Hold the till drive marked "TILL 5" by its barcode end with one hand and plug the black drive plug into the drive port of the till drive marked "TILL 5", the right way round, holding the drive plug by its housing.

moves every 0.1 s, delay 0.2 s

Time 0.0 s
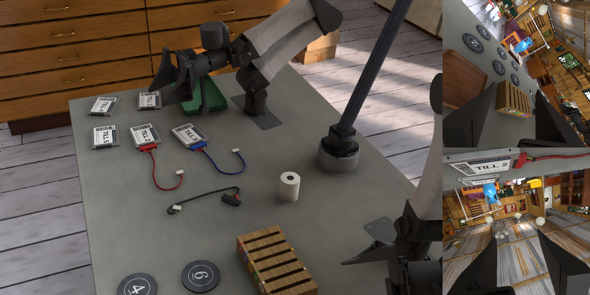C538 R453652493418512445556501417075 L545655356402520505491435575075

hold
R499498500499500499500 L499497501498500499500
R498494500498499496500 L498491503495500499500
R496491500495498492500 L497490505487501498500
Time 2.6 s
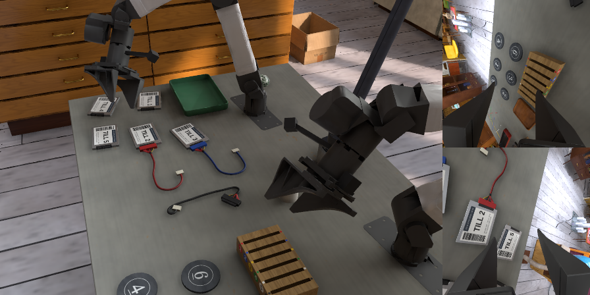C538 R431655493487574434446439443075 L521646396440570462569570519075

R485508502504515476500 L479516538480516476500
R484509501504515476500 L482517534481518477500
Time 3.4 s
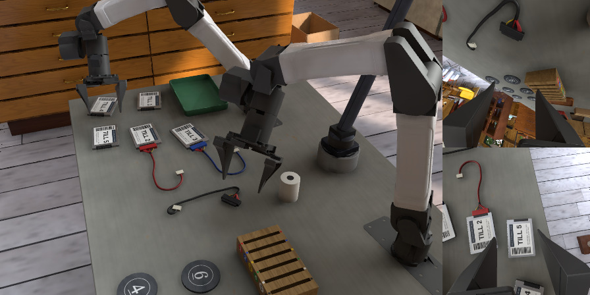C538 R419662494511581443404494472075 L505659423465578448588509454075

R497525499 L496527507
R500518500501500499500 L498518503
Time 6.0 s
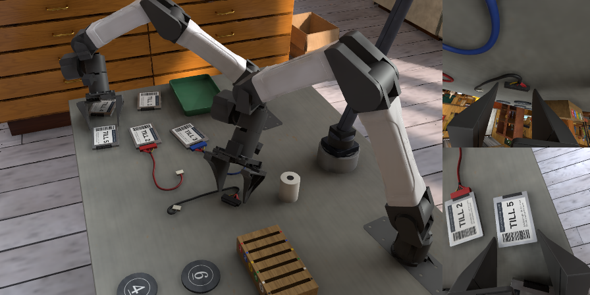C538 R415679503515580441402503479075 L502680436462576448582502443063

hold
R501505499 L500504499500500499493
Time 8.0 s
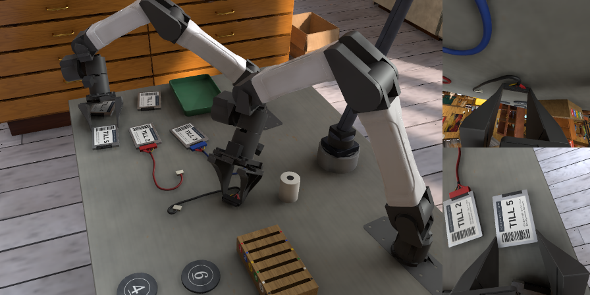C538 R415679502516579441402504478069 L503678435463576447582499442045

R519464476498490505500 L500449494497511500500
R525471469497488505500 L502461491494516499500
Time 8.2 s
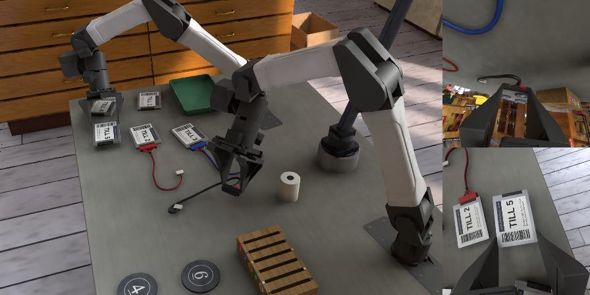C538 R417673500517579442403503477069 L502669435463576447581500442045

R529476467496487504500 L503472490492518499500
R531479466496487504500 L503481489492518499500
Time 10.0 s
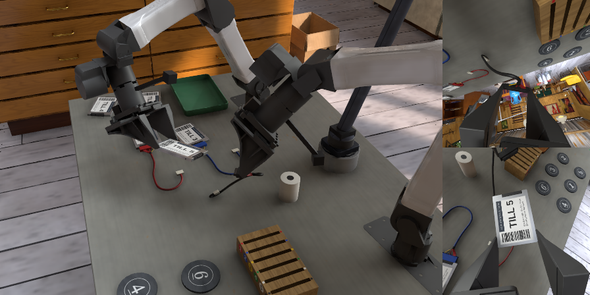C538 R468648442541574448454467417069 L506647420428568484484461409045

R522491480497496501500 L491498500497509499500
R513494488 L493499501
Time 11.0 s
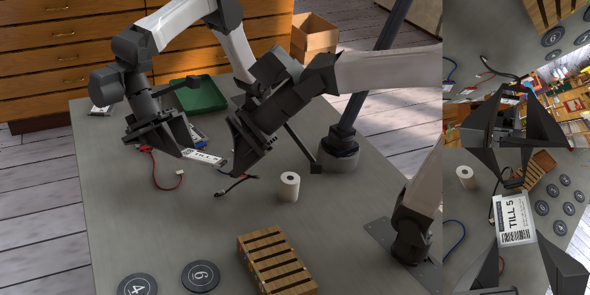C538 R478646432544574449464462415069 L504646420428569494466457416045

L494496509
hold
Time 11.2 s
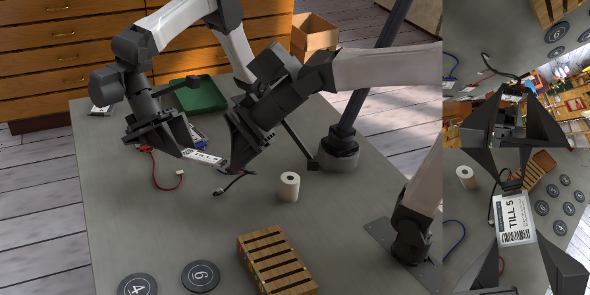C538 R478646432544574449464462415069 L503645422427568496466458416045

hold
hold
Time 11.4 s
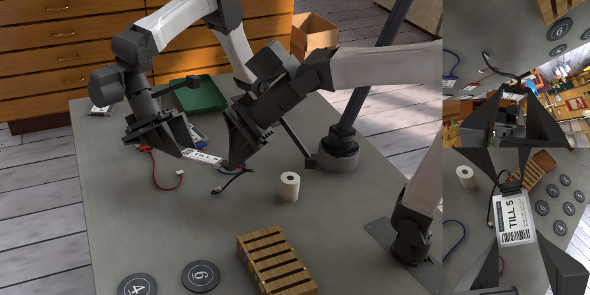C538 R478646432544574449464462415069 L502645423427568496466458416045

hold
hold
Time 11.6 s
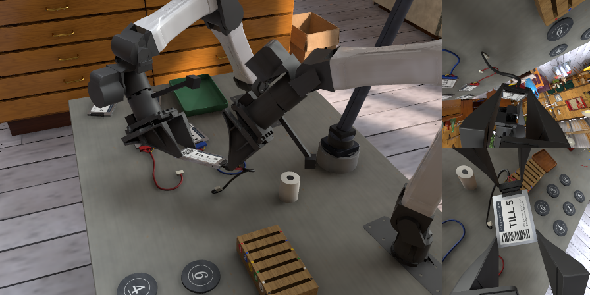C538 R478646432544574449464462415069 L502645423427568496466458416045

hold
L496497503501500502500
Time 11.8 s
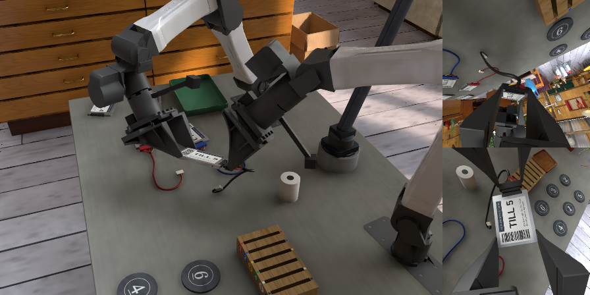C538 R478646432544574449464462415069 L502645423427568496466458416045

R502494499498500500500 L493496504501499502500
R503493499498500499500 L492495505502499503500
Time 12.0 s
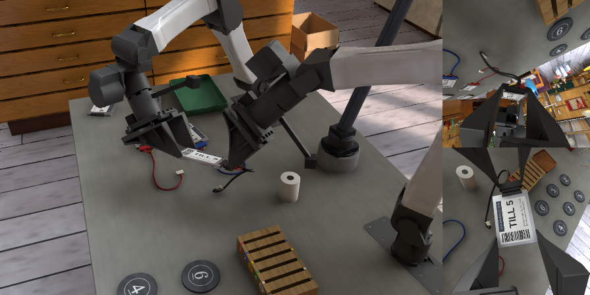C538 R478646432544574449464462415069 L502645423427568496466458416045

R504493499 L492495506
R506492499498500498500 L492493507503500504500
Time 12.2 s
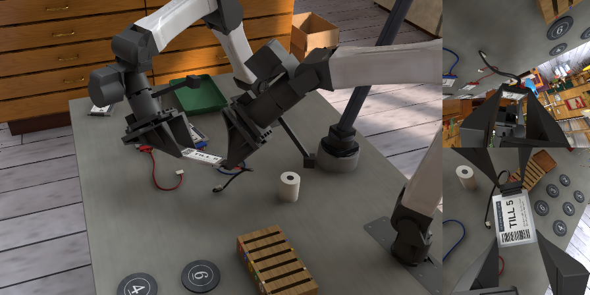C538 R478646432544573449465462415069 L501645424426567496467458416045

R507492499498499497500 L491492508504500505500
R508492499 L490491508
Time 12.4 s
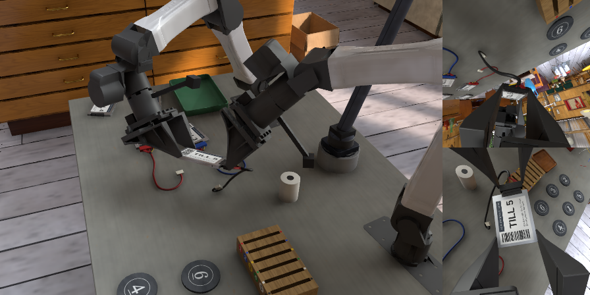C538 R478645432544574449464462415069 L501645424426567495467458416045

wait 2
R517488497498498493500 L481482516508502511500
R527483496497496489500 L472473523511502516500
R534479495497495486500 L463462530515503521500
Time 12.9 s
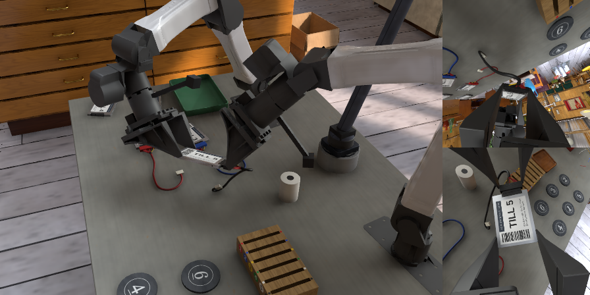C538 R478646432544574449465462415069 L501645424426567495467458416045

R542475494496493482500 L455451536519504526500
R550470493496492479500 L447439543523505531500
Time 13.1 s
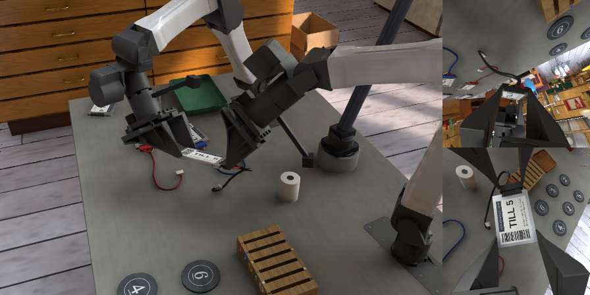C538 R479645432545573449464463414069 L500644424426567496467458415045

R558466492496491475500 L441427550526506536500
R566462492496490471500 L435415557529507541500
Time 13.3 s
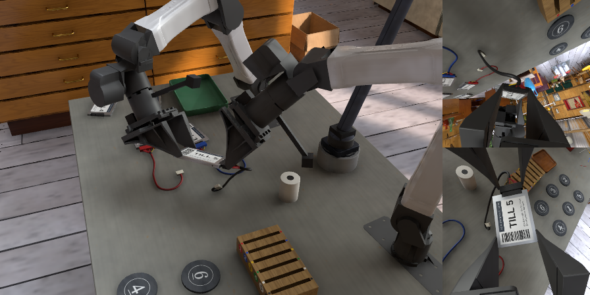C538 R479645432546573449465463414069 L500644424425566496467458415045

R571459491496490468500 L431405559532508545500
R572458490496490466500 L430402560533508546500
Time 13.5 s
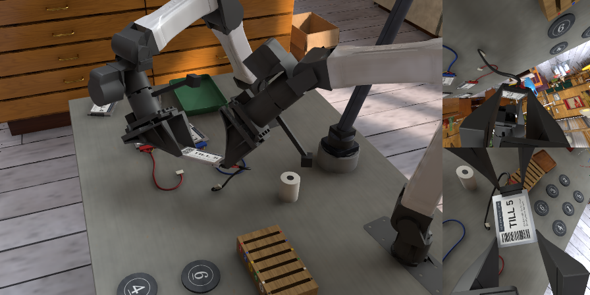C538 R480645432546573450465463414069 L499643425424565497468458415045

R570459490495490467500 L431404559
R562461492495492470500 L435414555529507541500
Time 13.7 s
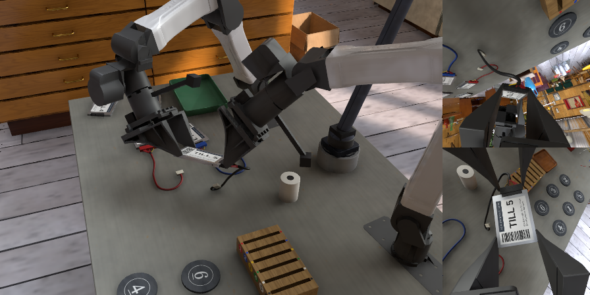C538 R480645433546573450465463414069 L499644425424565497468458415045

R553466492496493474500 L441427549526506536500
R545470493496494478500 L449439543522505530500
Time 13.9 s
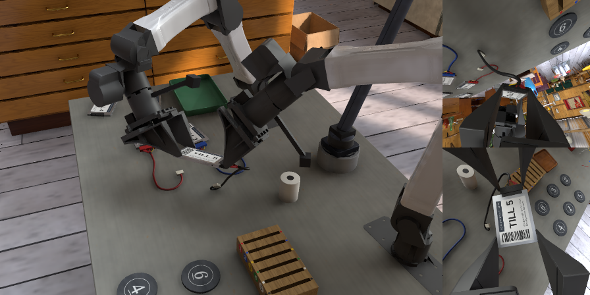C538 R480645433546573450466463414069 L498644425424565497468458415045

R537474494496495482500 L456451536518504525500
R528479495496496485500 L465462529515503520500
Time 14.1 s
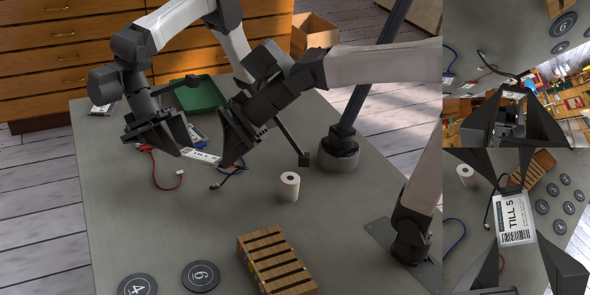C538 R479645433546574450465463414069 L498644425425566496468458415045

R520484497497498489500 L473473522511503515500
R511488498497499493500 L482482515507502510500
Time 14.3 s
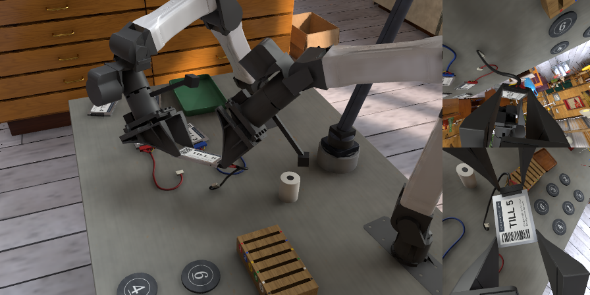C538 R478645433545574450466463414069 L498644425425566496468458415045

R503492500497500496500 L490490509504502505500
R502493500498500496500 L491492507504501504500
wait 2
R499494500497500498500 L496496504501501502500
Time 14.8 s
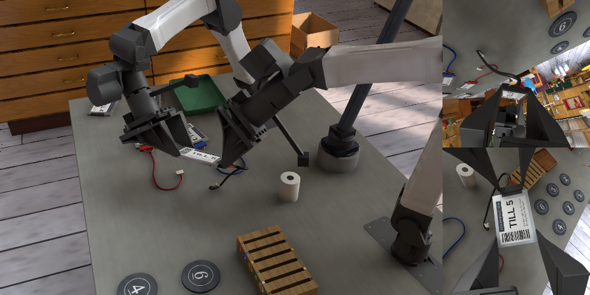C538 R477645433544574449465462414069 L498645424426567495468458415045

R494497501498501500500 L501500500500501499500
R491498502498502502500 L505504496498500497500
R487500503498502503500 L510507494496500495500
L510507492
R487500502 L510507491496499494500
R487500502499503503500
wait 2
R492499502498501501500 L505503497498500498500
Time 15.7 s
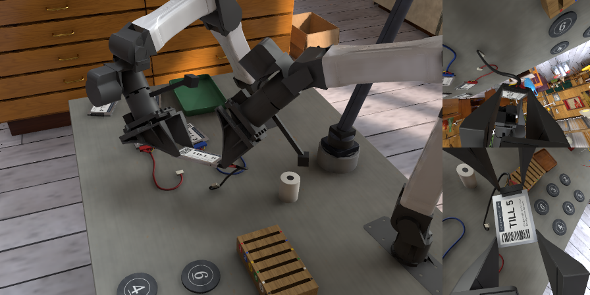C538 R477645433544574449465462414069 L499645424426567495468458415045

R497497501498501500500 L500499501500501500519
R498496501498501499500 L498499500500500501500
L500499501500500500500
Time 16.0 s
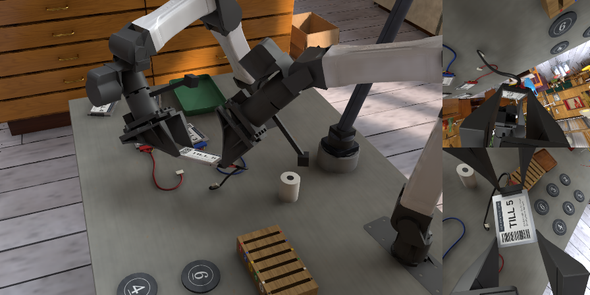C538 R477645433544574449465462414069 L499644425426567495467458415045

hold
L501499499500500500506
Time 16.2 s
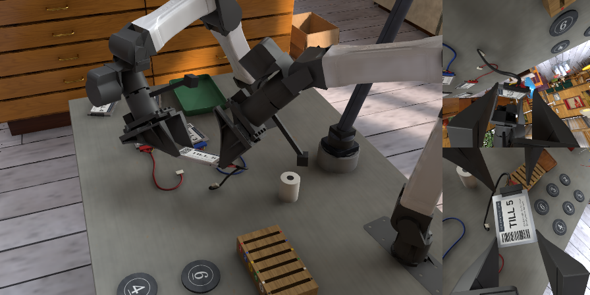C538 R477645433544574449465462415069 L498644425425566496467458415064

R499499499500500499500 L507493500
R500504498503500498500 L515485502500500500505
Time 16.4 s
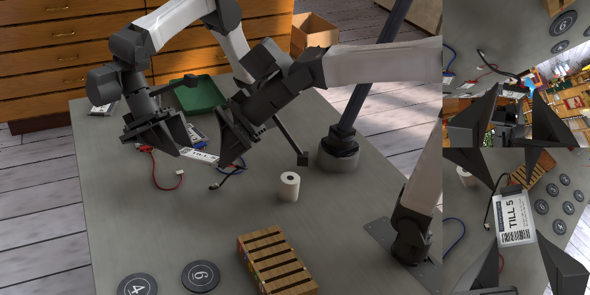C538 R477645433544574449464462415069 L498644425426567496467458415064

R500513496508501495500 L523476501
R501522493512501493500 L526468501
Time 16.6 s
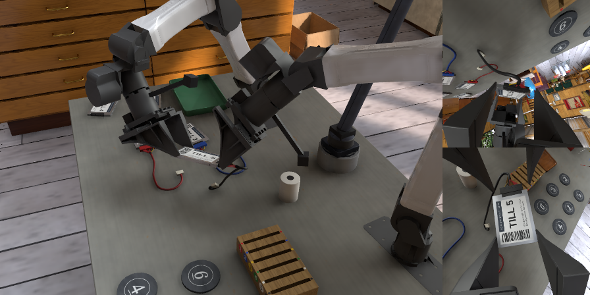C538 R477646433544574449464462414069 L499644425426567496467458415070

R503530490515500493500 L528465501
R504534489516499494500 L527464501
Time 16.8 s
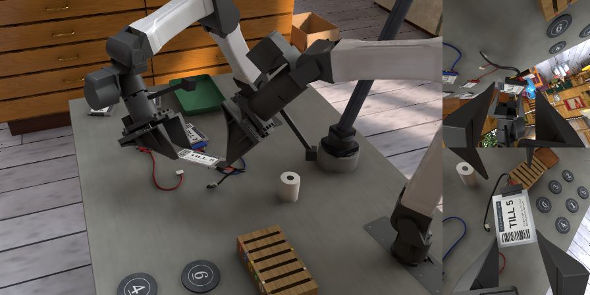C538 R476648433546575453463468413069 L503640425426567495467458416075

R504539490513500496500 L523470501
R503541491511500498500 L517477500
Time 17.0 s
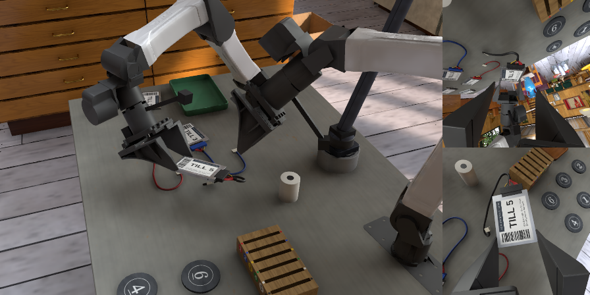C538 R477654431549578461462479410069 L509633426426567496467458415075

R503538494510500496500 L509487499
R503533495509500494500 L504493499
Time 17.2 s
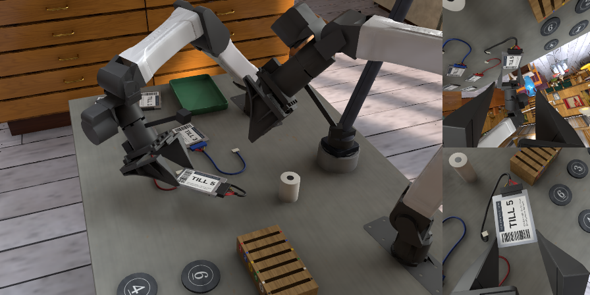C538 R477662429551580469462488408069 L513627426426567496467458415075

R502526497506500494500
R502519498
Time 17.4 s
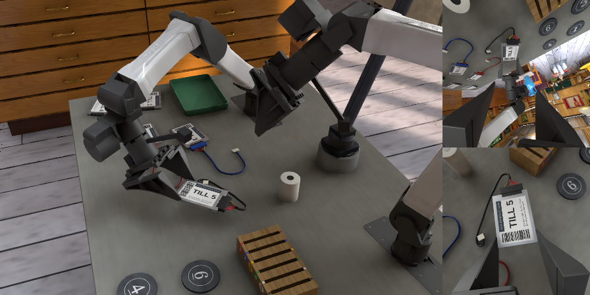C538 R477670428552582475462495408069 L515625426426567495467458416075

R502514499
R501510499 L501496500501500501500
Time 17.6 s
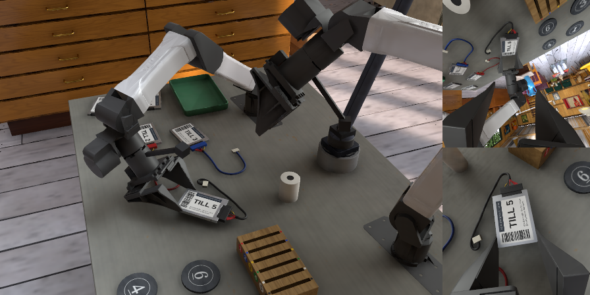C538 R478676427555581479462501407069 L516625426426567495467458416075

R502508499500501498500
R503508499
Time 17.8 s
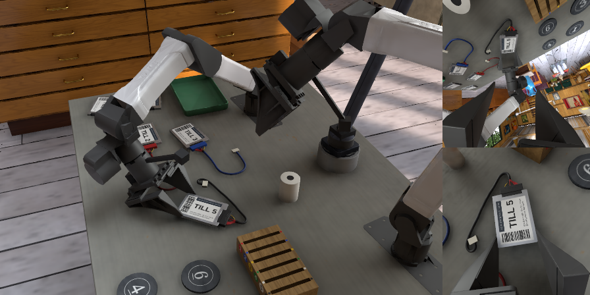C538 R478679427556580479462502407069 L516625426426567495467458416075

hold
hold
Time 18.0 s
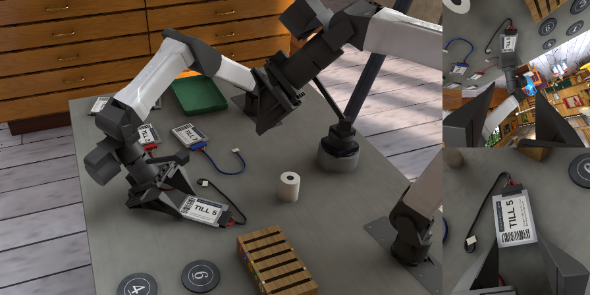C538 R477679427556580478462502408069 L516625426426567496467458416075

R501506500501500500510
hold
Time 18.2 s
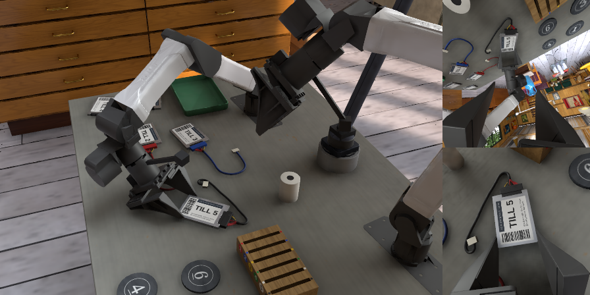C538 R478680427556580478461502408069 L516625426426567496467458416075

hold
hold
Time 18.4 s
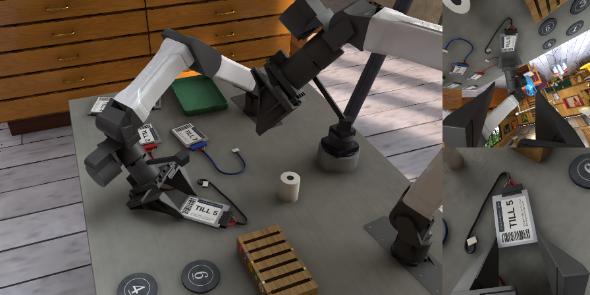C538 R478679427556580478462502408075 L516625426426567496467458416075

hold
R501501500
R500493501
R497479505497499503500
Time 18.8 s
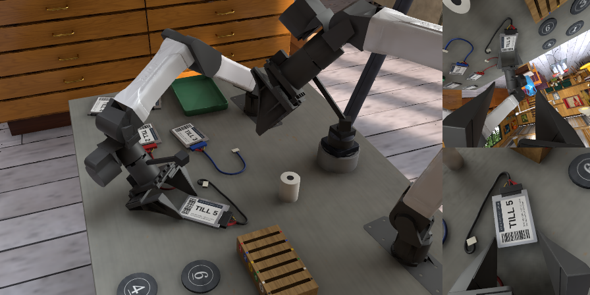C538 R478679427557580478461502408075 L516625426426567496467458416075

R494465508492499506500
R489459513488499506500
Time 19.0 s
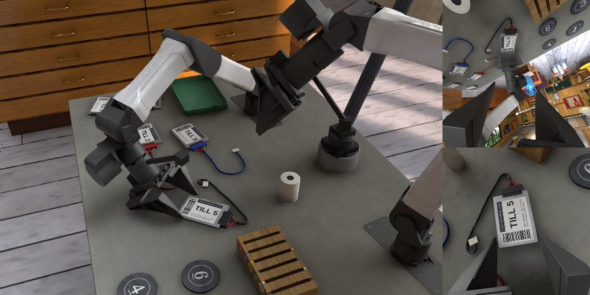C538 R478678428557579479461503408075 L516625426426567496467458416075

R485463518485499505500
R486473519484498506500
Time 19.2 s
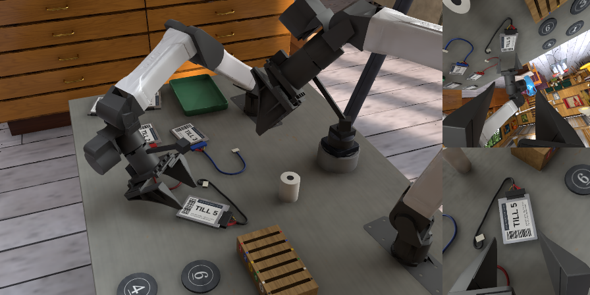C538 R477671429554580474462496407075 L516625426426567496467458416075

R488479519484498507500
R491483514487498507500
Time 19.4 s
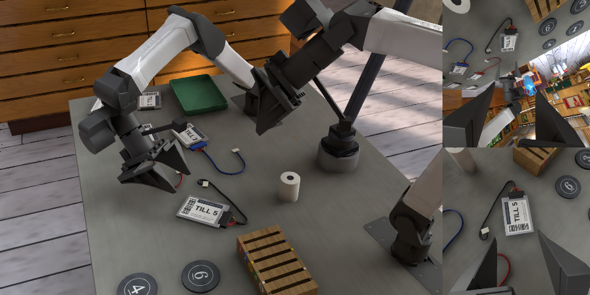C538 R473665433551579466463484408075 L516625426426567496467458416075

R493487510490499506500
R496492506493499504500
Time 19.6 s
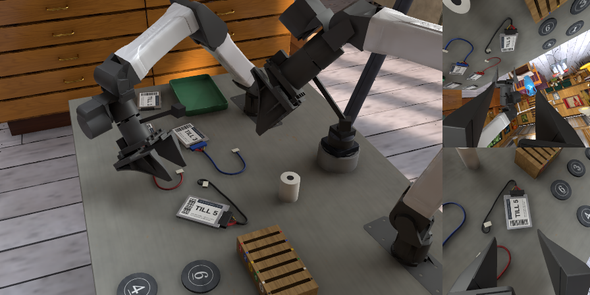C538 R471661436548578459466474410075 L516625426426567496467458416075

hold
hold
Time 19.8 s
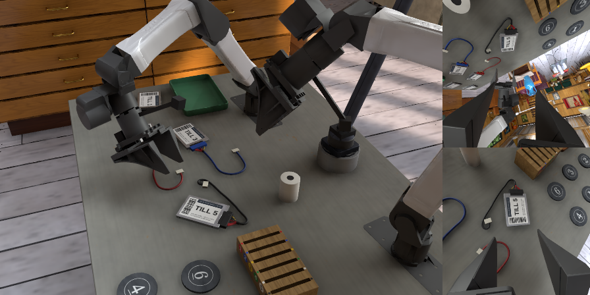C538 R470659438545577455467467411075 L516625426426567496467458416075

hold
hold
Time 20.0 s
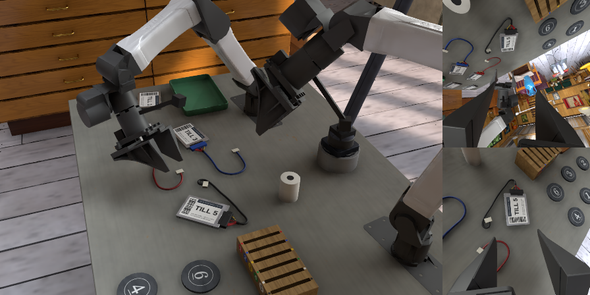C538 R470659438545576454468466412075 L516625426426567496467458416075

hold
hold
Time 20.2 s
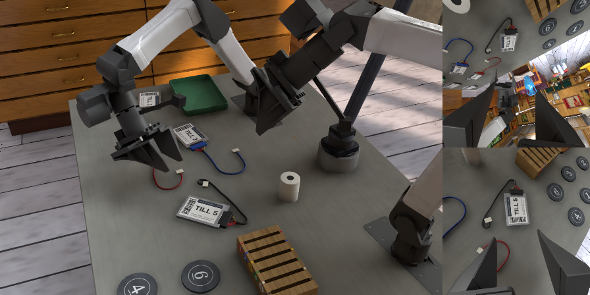C538 R470659438545576454468466412075 L516625426426567496467458416075

hold
hold
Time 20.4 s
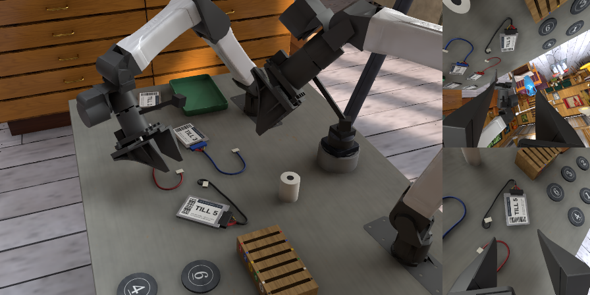C538 R470659438545576454468466412075 L516625426426567496467458416075

hold
hold
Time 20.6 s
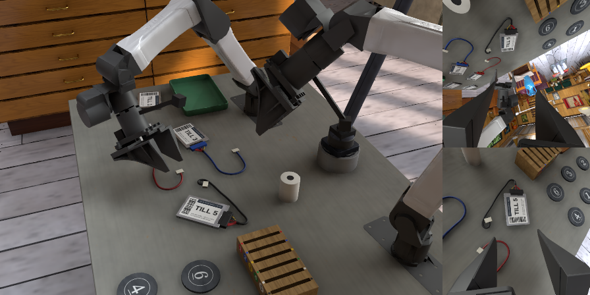C538 R470659438545576454468466412075 L516625426426567496467458416075

hold
hold
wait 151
done
